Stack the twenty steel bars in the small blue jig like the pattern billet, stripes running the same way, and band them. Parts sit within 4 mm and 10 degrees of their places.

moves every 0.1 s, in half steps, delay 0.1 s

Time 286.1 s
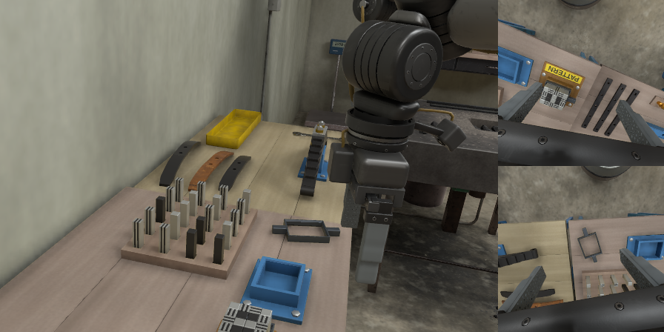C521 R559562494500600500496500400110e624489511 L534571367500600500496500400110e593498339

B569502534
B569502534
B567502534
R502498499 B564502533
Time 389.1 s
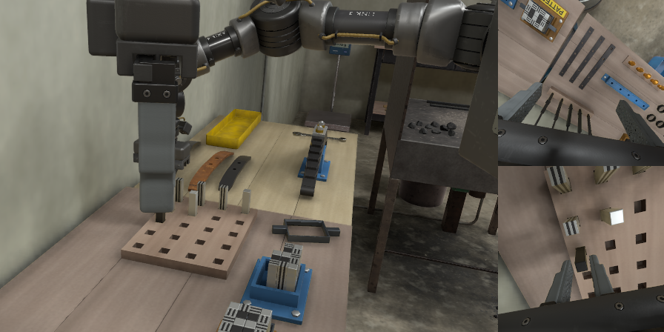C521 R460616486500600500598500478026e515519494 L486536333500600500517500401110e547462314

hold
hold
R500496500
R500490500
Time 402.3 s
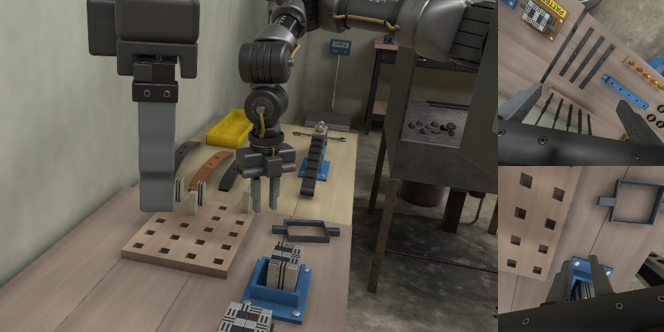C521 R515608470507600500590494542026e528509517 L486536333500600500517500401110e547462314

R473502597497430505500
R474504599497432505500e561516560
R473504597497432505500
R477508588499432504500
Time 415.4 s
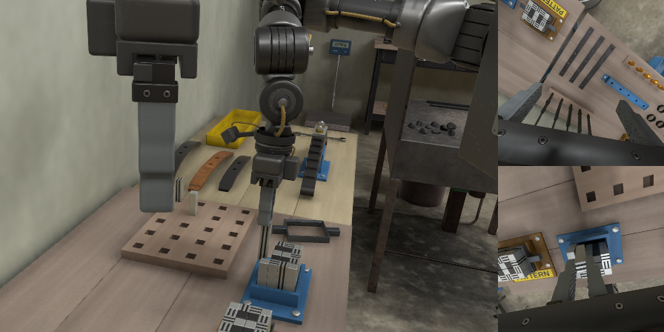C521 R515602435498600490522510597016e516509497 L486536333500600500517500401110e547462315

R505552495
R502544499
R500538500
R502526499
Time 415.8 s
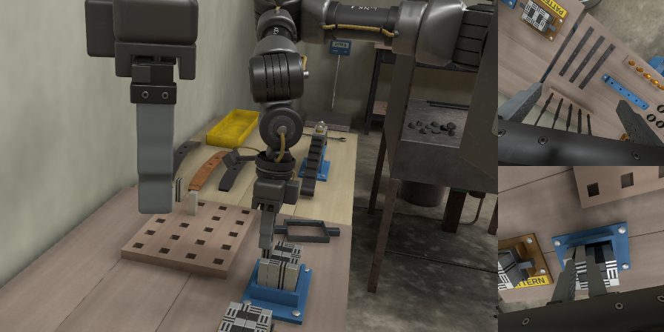C521 R516611434498600490522510597016e516515496 L486536333500600500517500401110e547462314

R500516500
R500506500
hold
hold
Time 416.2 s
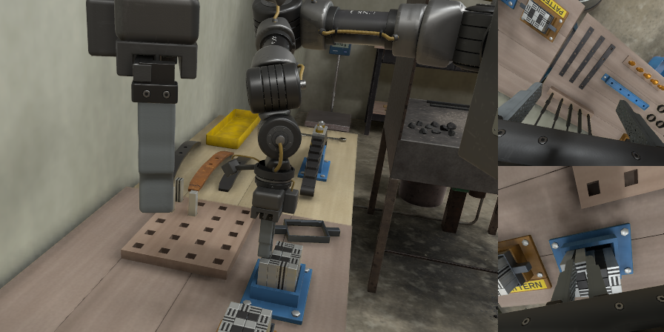C521 R516614434498600490522510597016e515518495 L486536333500600500517500401110e547462314

hold
R502500499500500500510
hold
hold
R500498500
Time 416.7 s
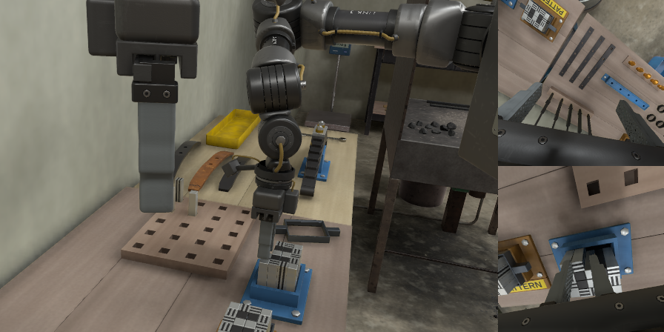C521 R516614434498599490522510597026e515519495 L486536333500600500517500401110e547462314

R500494500
R500486500
R499482504500504500500
R494482508502508499500
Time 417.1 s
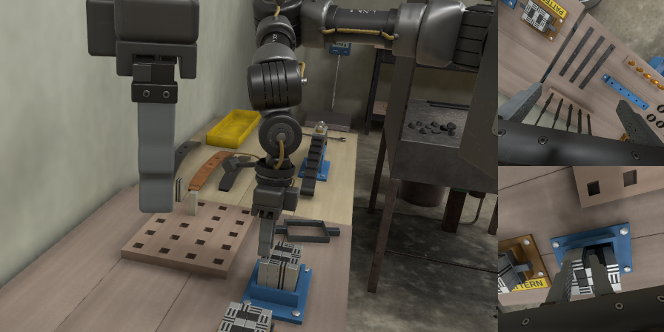C521 R516612434498599490522510597026e515518495 L486536333500600500517500401110e547462314

R481486522502520499500
R464488541501534498500
R451492562501546498500e523488545
R440492575501552498500e527486553
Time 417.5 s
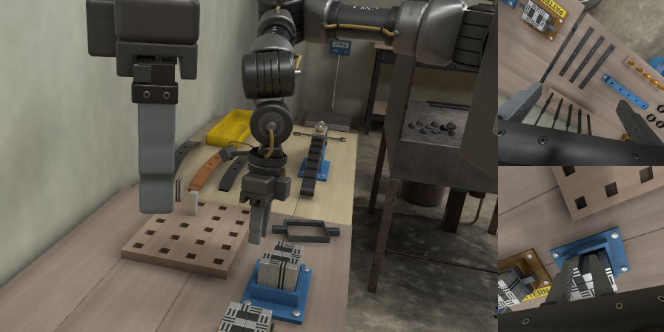C521 R509609442497600492544508590026e519515502 L486536333500600500517500401110e547462314

R434494583501552498500e529488550
R434496583501552498500
R434498581503552497500
R434498581503552497500
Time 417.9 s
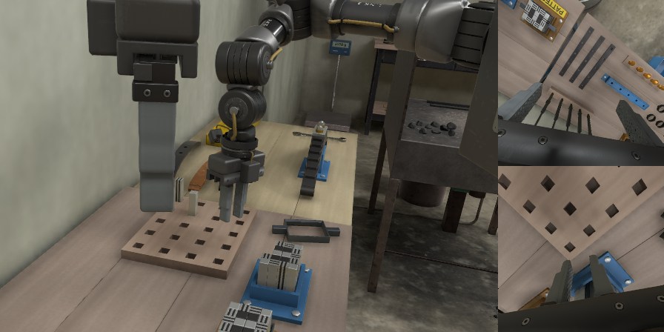C521 R497608457497600494570507571026e523513509 L486536333500600500517500401110e547462314

R434498581503552497500
R436500581503552497500
R434502581502552499500
R436504581502552499500
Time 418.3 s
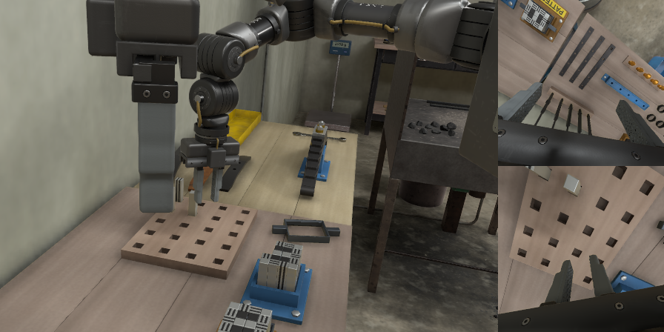C521 R484608474498600497592503540026e526514513 L486536333500600500517500401110e547462314

R436506581503552497500
R436506581503552497500e483504476
R438508576504550499500
R444508566504548499500
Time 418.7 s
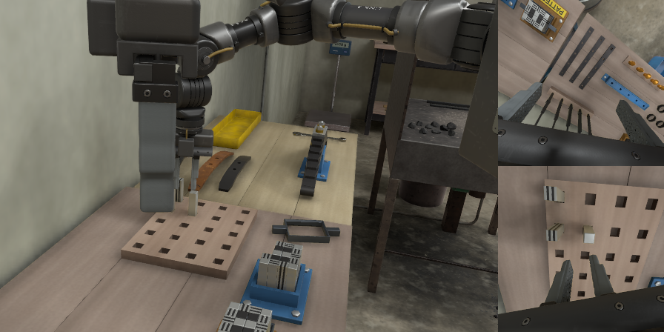C521 R469610492499600499600501499026e523516510 L486536333500600500517500401110e547462314

R460512551502540499500
R476514532502528499500
R489518513502514499500
R497522503
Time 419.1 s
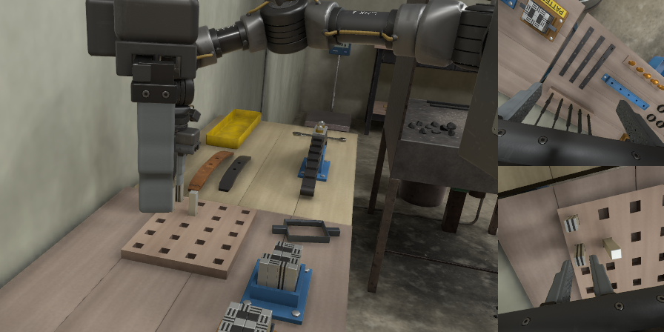C521 R463612500500600500598500478026e520519505 L486536333500600500517500401110e547462314

R500520500
R500512500
hold
hold
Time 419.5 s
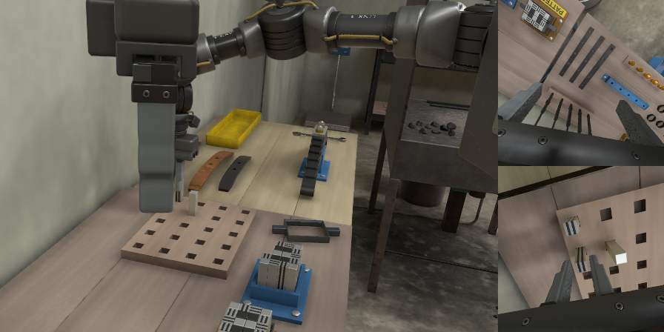C521 R463616500500600500597500478026e519522503 L486536333500600500517500401110e547462314

hold
hold
R500498500500500500487
hold
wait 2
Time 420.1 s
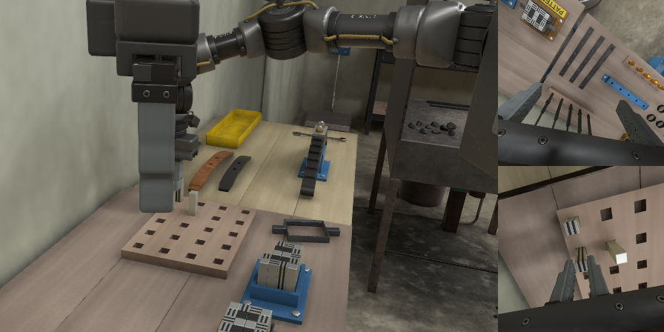C521 R463616500500600500597500478016e519522503 L486536333500600500517500401110e547462314

hold
R502492499
R502480499500500500496
R500464500
R502454499
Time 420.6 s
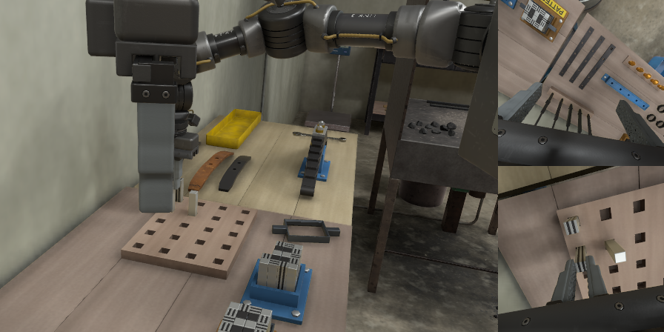C521 R463614500500600500597500478016e519521503 L486536333500600500517500401110e547462314

R505456495500494500500
R513462486500484500500
R528468465499468502500
R543472446497454503500
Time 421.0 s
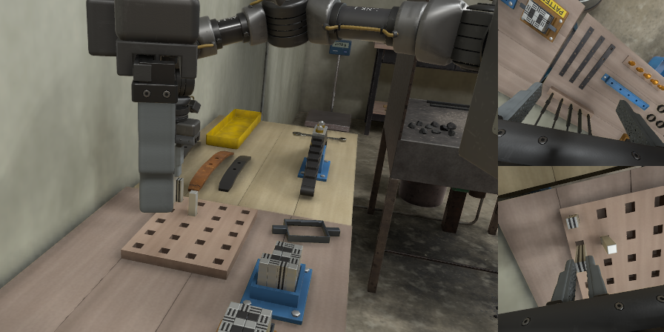C521 R464606499500600501598501483016e521515506 L486536333500600500517500401110e547462314

R557474430497444503500
R565476421497442503500e523472531
R570478416497440503500
R572480415497440503500
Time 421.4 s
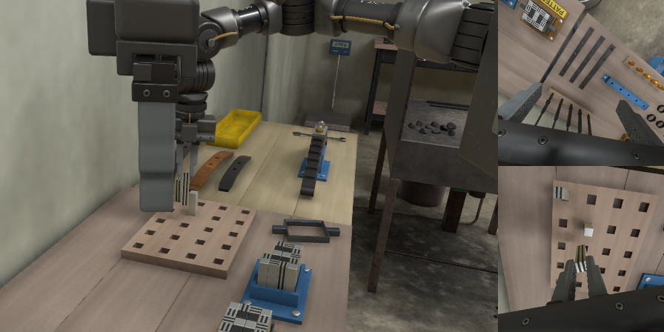C521 R474601486497600498598503519016e526510514 L486536333500600500517500401110e547462314

R568482416497442503500
R568484416499440502500
R568486416499440502500
R569488414497440503500
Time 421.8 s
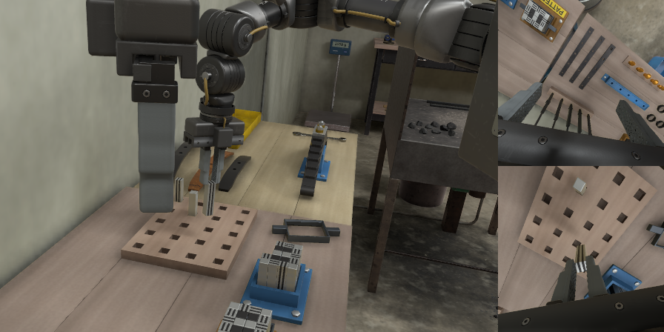C521 R488597469496600496581506558016e528507515 L486536333500600500517500401110e547462315

R570490416496442501500
R568492418496442501500e478488465
R562494426499444502500
R552496435499448502500
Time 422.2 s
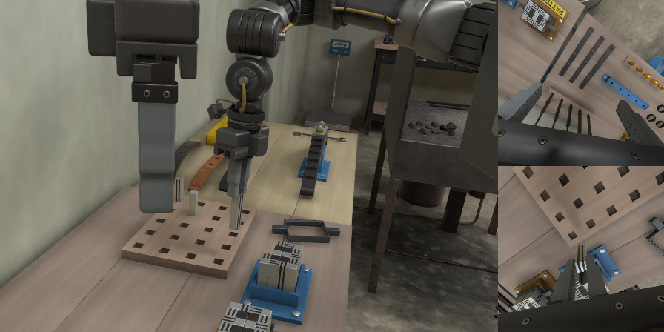C521 R503595451496600492550509586016e524506510 L486536333500600500517500401110e547462314

R536498457498460501500
R517496479498476501500
R507498494498490501500
hold
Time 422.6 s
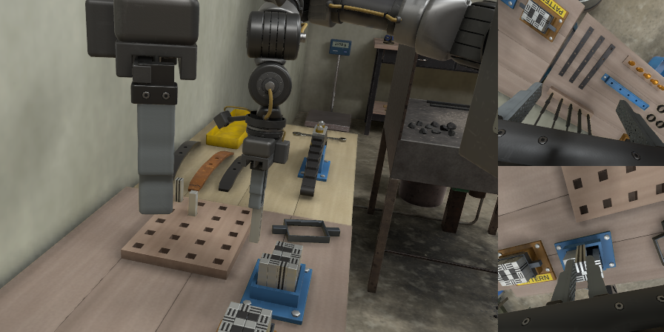C521 R510594442497599490522510597016e521505505 L486536333500600500517500401110e547462314

hold
hold
R517510493
R532526489
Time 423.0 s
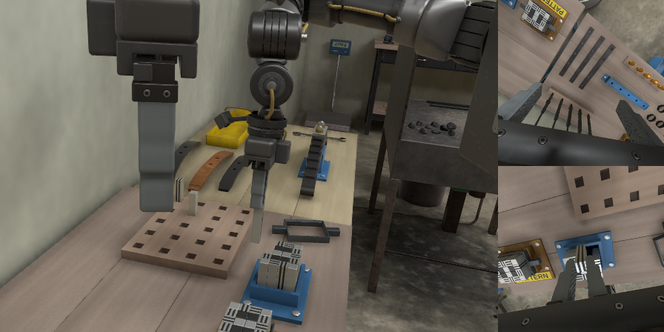C521 R511594442497599490522510597016e521505505 L486536333500600500517500401110e547462314

R535540484
R524546483
R511550488
R503552495
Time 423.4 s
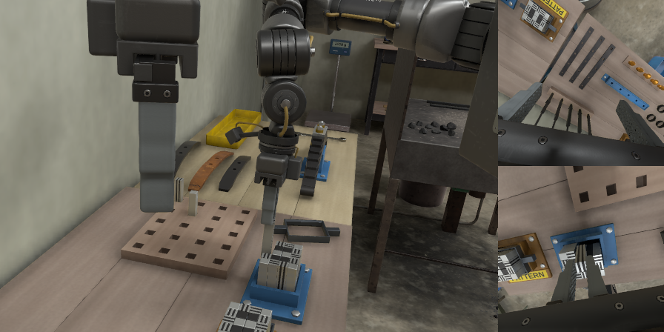C521 R516602439497599490522510597016e519510502 L486536333500600500517500401110e547462314

R501548498e495528495
R502538499
R500526500
R501516502
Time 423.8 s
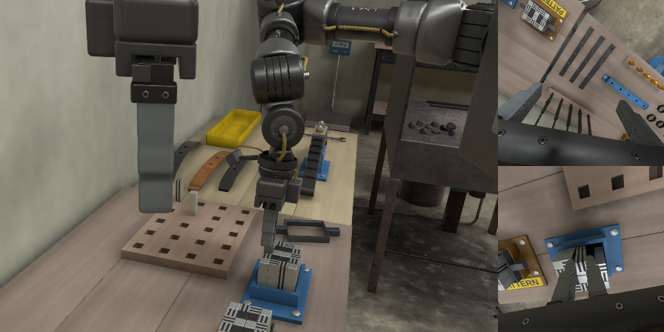C521 R517612438497599490522510597016e518517500 L486536333500600500517500401110e547462314

hold
hold
hold
R501500498500500500510
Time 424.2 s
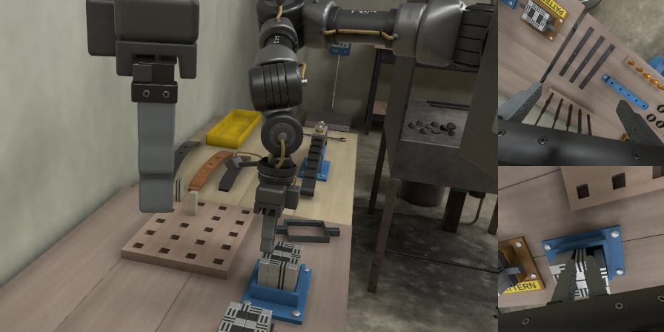C521 R517614438497599490522510597016e518519500 L486536333500600500517500401110e547462314

hold
hold
hold
R501494502
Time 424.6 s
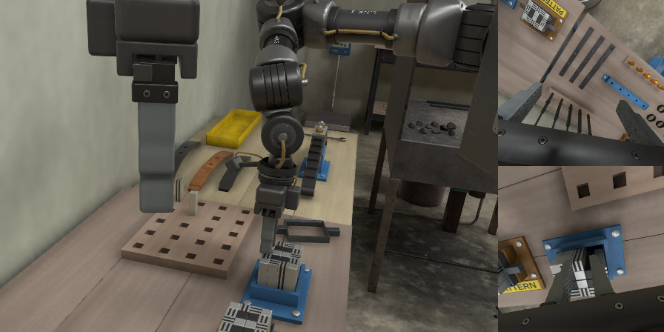C521 R517614438497599490522510597026e517519500 L486536333500600500517500401110e547462314

R501486502
R497482503
R494482508
R482484526
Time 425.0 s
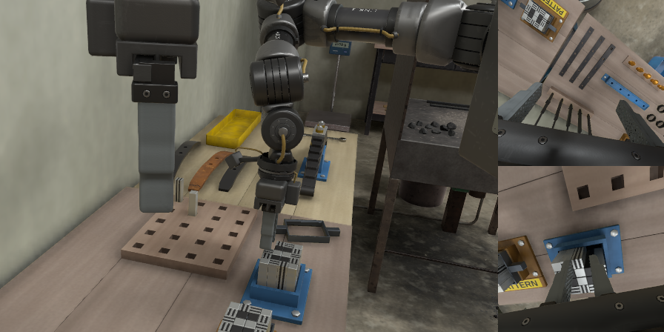C521 R516611439497599490522510597026e518517501 L486536333500600500517500401110e547462314

R466488549502500499500
R452492572504500499500
R443494585504500499500
R438494590
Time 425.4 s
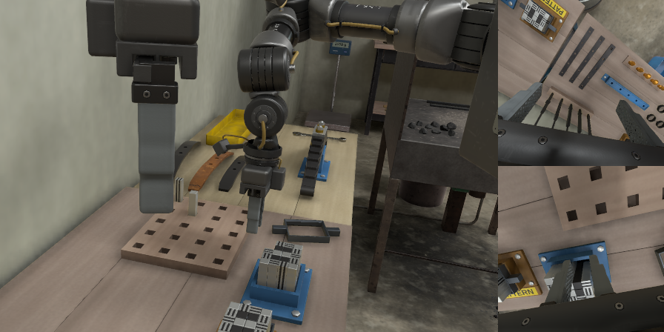C521 R509609450498600492522509597026e522515508 L486536333500600500517500401110e547462314

R435494593504500499500e529486544
R437496593e525488528
R434498591504500501500e519488524
R436500591504500501500
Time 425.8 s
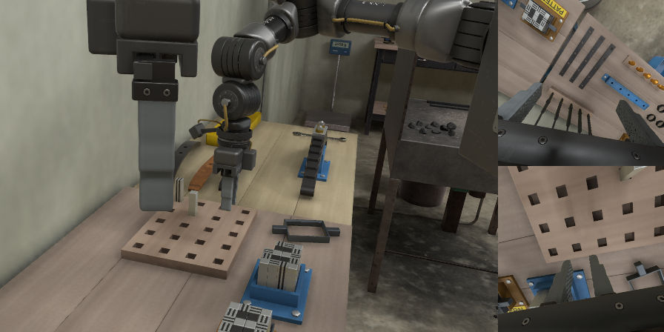C521 R496609469499600493522507597026e528512517 L486536333500600500517500401110e547462314

R433498592504500501500
R437504593504500499500
R436504591504500499500
R436506591504500501500
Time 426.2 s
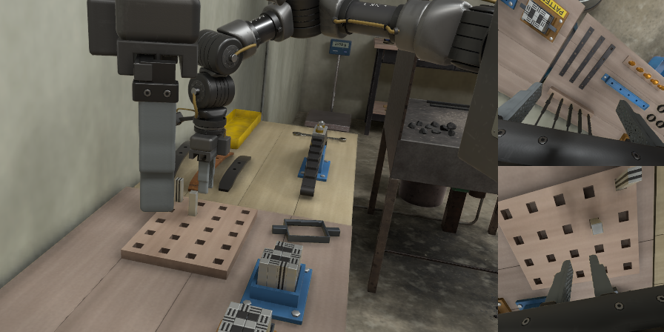C521 R480609490500600496522504597026e530512518 L486536333500600500517500401110e547463315

R436508591506500500500
R439508586
R445508576504500501500e469508457
R458512558504500501500e473514458
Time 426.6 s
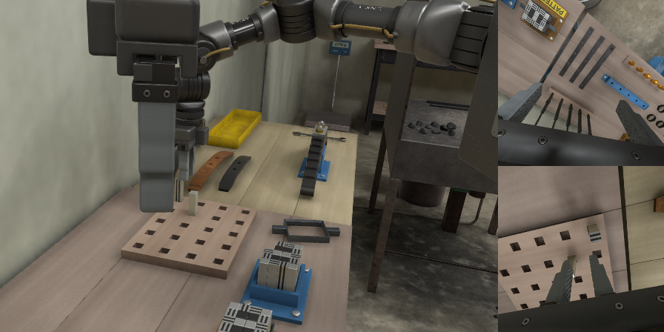C521 R469610506500600498522502598026e526514514 L486536333500600500517500401110e548463315

R476512534e482518472
R491520513e492528486
R497524505
R500522500
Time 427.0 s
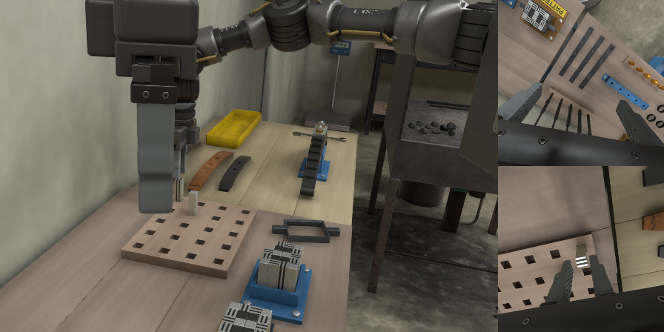C521 R465613513500600500522500598026e522518508 L486536333500600500517500401110e547462314

hold
R499502498
hold
hold
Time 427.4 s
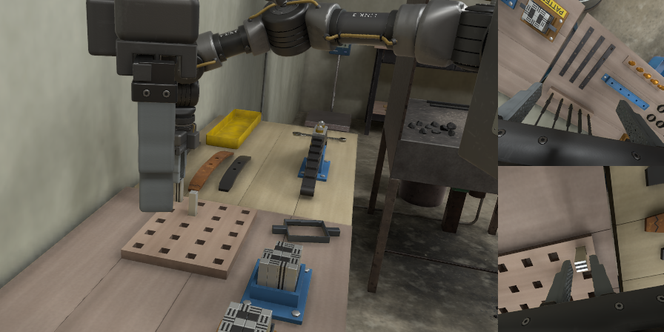C521 R465615513500600500522500598026e522520507 L486536333500600500517500401110e547462314

R500500500500500500487
hold
hold
hold
hold
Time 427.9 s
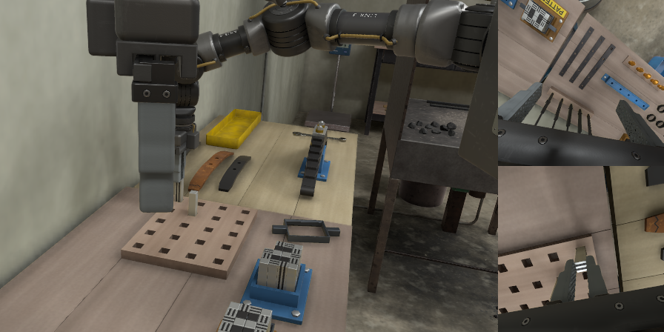C521 R465616513500600500522500598016e522520507 L486536333500600500517500401110e547462314

hold
R501494498500500500496
R501486498
R500472500
R500458500
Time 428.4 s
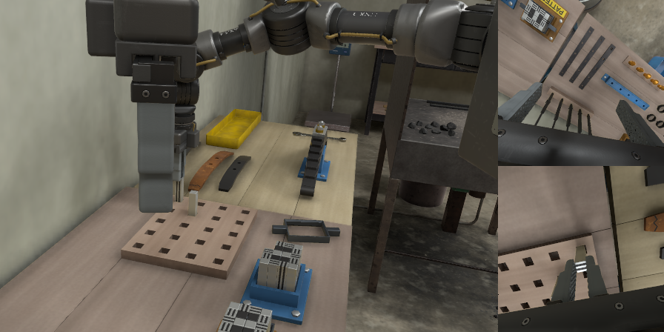C521 R465614513500600500522500598016e522520508 L486536333500600500517500401110e547462314

R503442497
R508430491
R516428477
R531440456498500499500
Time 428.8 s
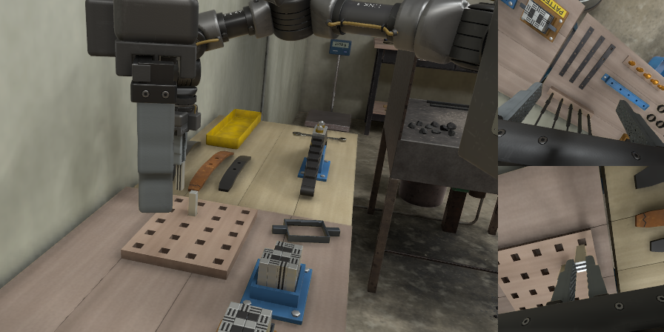C521 R466602512499600500522500598016e524513510 L486536333500600500517500401110e547462314

R545458437496500499500
R553474425
R558486417496500501500
R559494415496500501500
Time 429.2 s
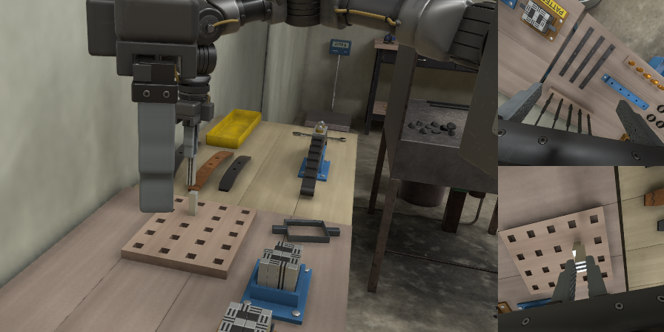C521 R475594498499600498522502598016e529506518 L486536333500600500517500401110e547462314

R559498415496500499500
R559500415496500499500e503498503
R559500415496500499500e499482498
R561500414496500499500e493482490
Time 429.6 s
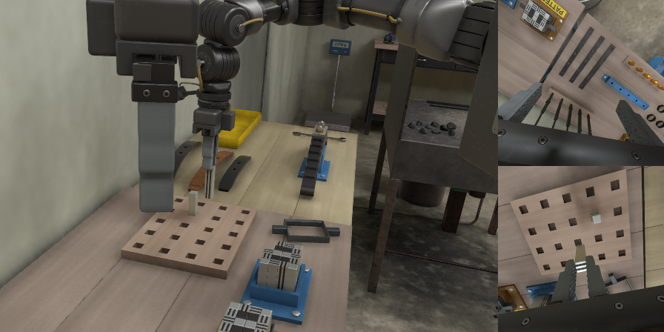C521 R487594481498600496522504597016e532506521 L486536333500600500517500401110e547462314

R561500416496500499500e490490488
R559500417496500499500
R557500415496500501500
R559500415496500501500
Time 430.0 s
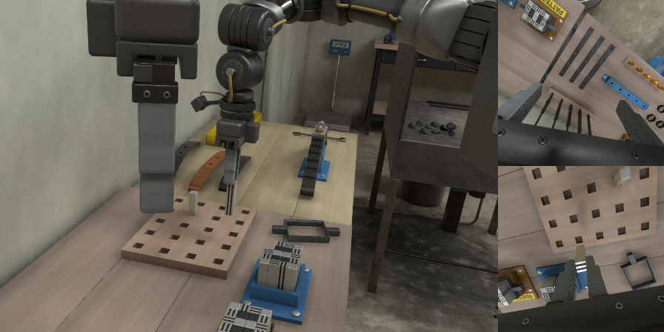C521 R499594464498600493522507597016e530504518 L486536333500600500517500401110e547462314

R557498422496500499500
R551498429496500499500
R537498448
R522500469
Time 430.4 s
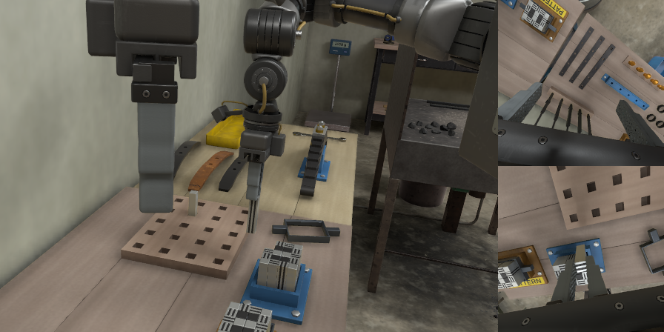C521 R510594447497600491522509597016e524505509 L486536333500600500517500401110e547462314

R508498485
R503500495
R500498500498500501500
hold
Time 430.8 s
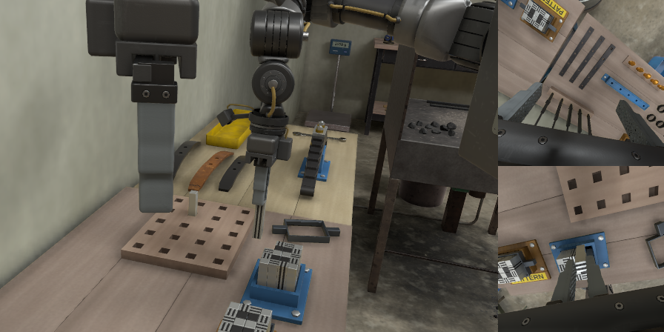C521 R512594445497600491522510597016e523505508 L486536333500600500517500401110e547462314

hold
R517512495
R533526491e492512488
R533540484e487522483
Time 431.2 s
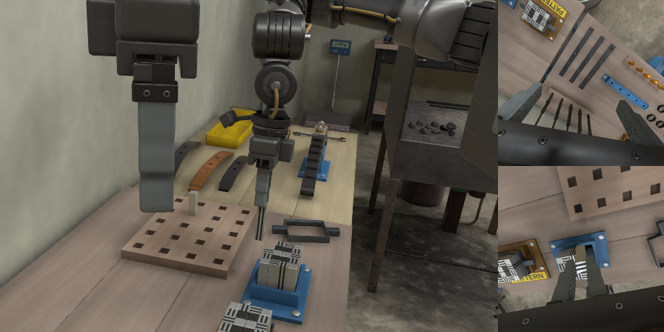C521 R514596445497599490522510597016e523506508 L486536333500600500517500401110e547462314

R522546481e485532477
R513552488e488538480
R505552495
R500546500
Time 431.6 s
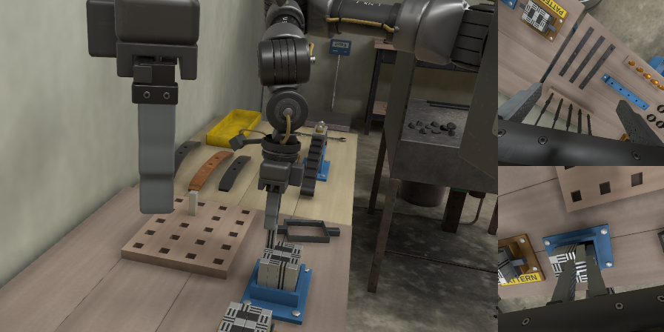C521 R518606442497599490522510597016e520512505 L486536333500600500517500401110e547462315

R500538500
R502526499
R502516499
hold
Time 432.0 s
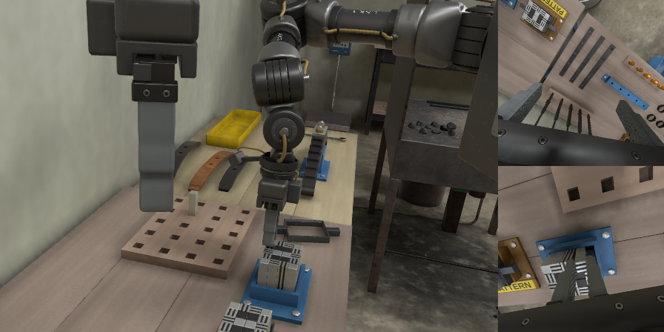C521 R518613442497599490522510597016e520518504 L486536333500600500517500401110e547463315

hold
hold
R500500500500500500510
hold
hold
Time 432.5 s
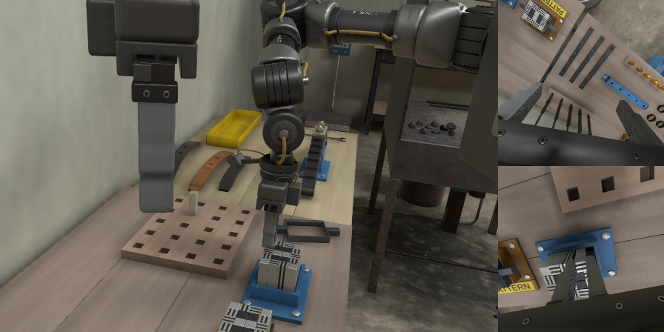C521 R518614442497599490522510597020e520519504 L486536333500600500517500401110e547463315

hold
R502494499
R502486499
R499480502
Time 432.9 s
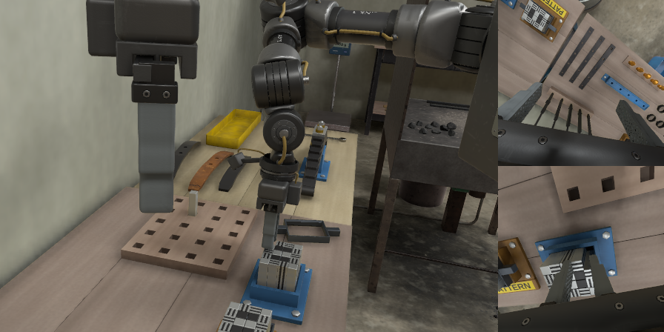C521 R518613442497599490522510597026e520519504 L486536333500600500517500401110e547463315

R493480510
R480484526502500499500
R466488547504500499500
R448490567504500499500e526484540
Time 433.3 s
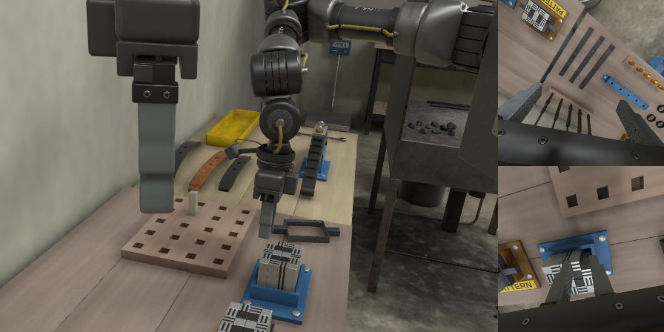C521 R515610446497600491522509597026e521516506 L486536333500600500517500401110e547463315

R438492580504500499500e530480546
R433496588504500499500
R431498588506500498500
R431500588
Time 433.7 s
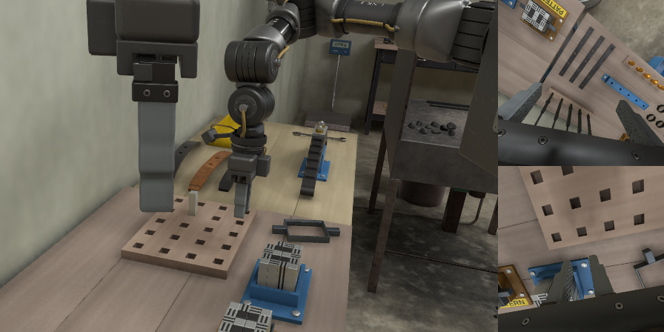C521 R500608465499600494522506597026e528512516 L486536333500600500517500401110e547462314

R431500588504500501500
R432504590506500500500
R432506590
R436508583506500498500e491500490
